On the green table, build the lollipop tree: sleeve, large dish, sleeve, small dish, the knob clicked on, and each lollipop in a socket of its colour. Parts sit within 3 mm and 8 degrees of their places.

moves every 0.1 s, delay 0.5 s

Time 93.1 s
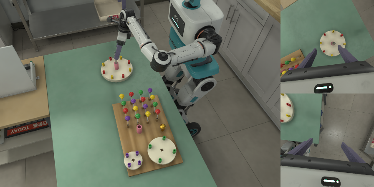C552 R466735623500600500471500596128e517696670 L468741503473596502504500600116e527700443

L526508452500492499500
L526508451500492499500
L526507451500491499500
L526507452500491499500e548498482
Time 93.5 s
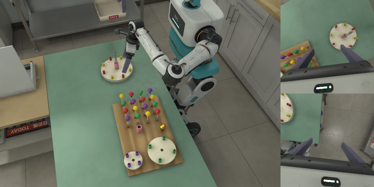C552 R466735623500600500471500596128e517696670 L480745482473596499495500600116e542703426

L526507452499491500500e549497486
L526507451499491500500
L526508451500491499500
L526508451500491499500
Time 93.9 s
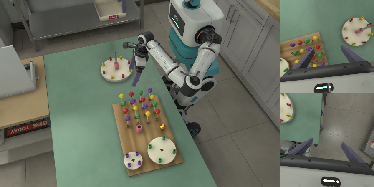C552 R466735623500600500471500596128e517696670 L491748460474596496482499598116e562706415

L526507451499491500500
R500500500 L526507451499491500500
L526507452500492500500
L526507452500493500500
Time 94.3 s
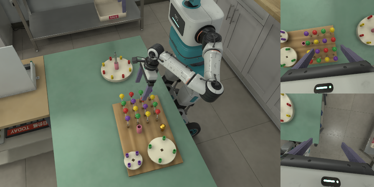C552 R466735623500600500471500596128e517696670 L503751438475596492469499595116e584705410

L526507452499494500500
L526508452499494500500
L526509452500495500500e522497506
L525513454500496499500e517499506
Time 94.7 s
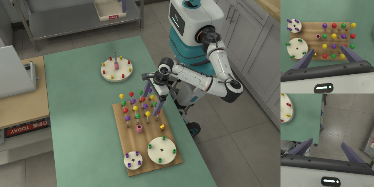C552 R466735623500600500471500596128e517696670 L513754419476596489458500591116e603703411

L523517458e513498505
L518519467499498500500e509499503
L510518481
L504513492
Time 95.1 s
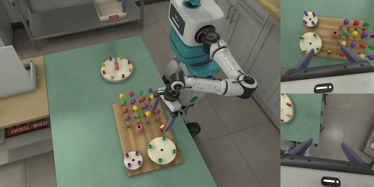C552 R466735623500600500471500596128e517696670 L526758395477596487449499586116e615701414

L501506498
hold
L500500501
hold
